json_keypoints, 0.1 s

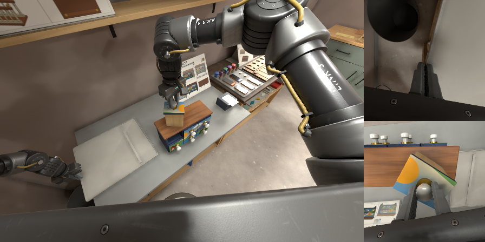R 537 0 369, 0 0 -100, -66 75 0, 26. L 335 573 16, 0 -1 -100, 54 -84 1, 3. Base. Camera 122 -6 795, 59 -5 -81, -8 -100 0
{"right": {"points": [537.4, -0.4, 489.1, 552.6, -17.8, 369.1, 522.1, 17.1, 369.1]}, "left": {"points": [335.0, 574.1, 136.0, 341.1, 563.5, 16.1, 328.7, 582.9, 16.0]}, "base": [0.0, 0.0, 0.000]}

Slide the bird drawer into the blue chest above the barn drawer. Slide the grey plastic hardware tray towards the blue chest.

{"right": {"points": [538.6, -0.2, 486.0, 540.4, -10.1, 366.0, 536.8, 9.5, 366.0]}, "left": {"points": [357.3, 587.6, 135.8, 363.0, 578.7, 15.8, 352.0, 595.7, 15.7]}}
